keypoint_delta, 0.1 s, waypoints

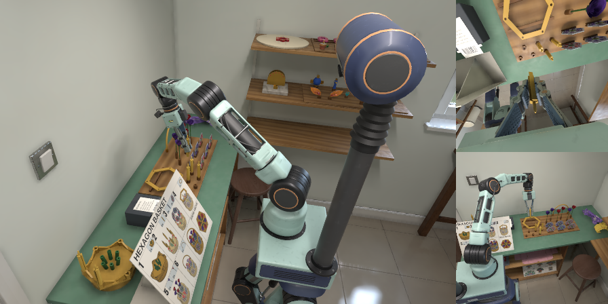R -139 710 1093, 34 94 -4, 15 -1 99, 14. Base. Camera 970, 3 55 83, 100 -6 0

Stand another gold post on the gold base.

R460460472502500510498500482 B500501500
